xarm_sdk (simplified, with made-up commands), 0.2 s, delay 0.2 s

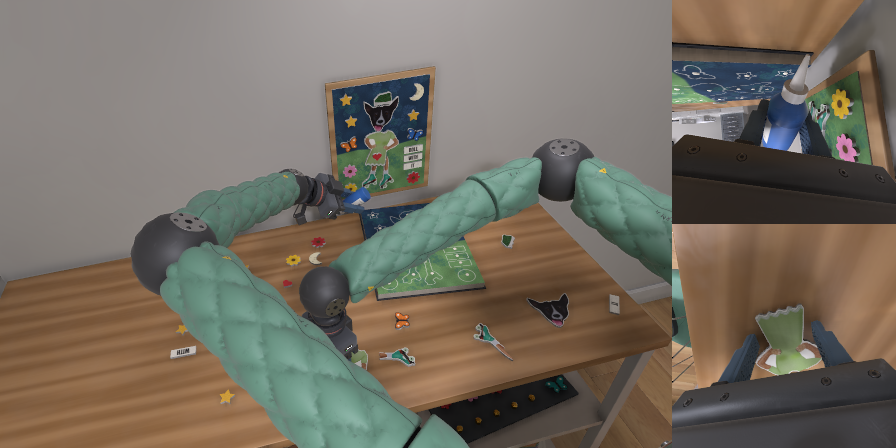R 565 311 20, 0 0 -100, 92 39 0, 67. L 974 120 87, 15 -83 -54, 95 -3 30, 37. Base. Camera 5 417 835, 76 -19 -63, -29 -96 -7
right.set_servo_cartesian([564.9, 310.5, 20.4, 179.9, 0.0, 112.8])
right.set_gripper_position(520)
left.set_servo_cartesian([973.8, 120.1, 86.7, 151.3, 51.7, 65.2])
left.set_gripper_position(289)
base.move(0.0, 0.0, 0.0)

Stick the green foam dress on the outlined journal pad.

right.set_servo_cartesian([564.9, 310.1, 17.0, 179.8, 0.1, 112.8])
left.set_servo_cartesian([973.9, 120.2, 86.8, 151.3, 51.7, 65.1])
left.set_gripper_position(249)
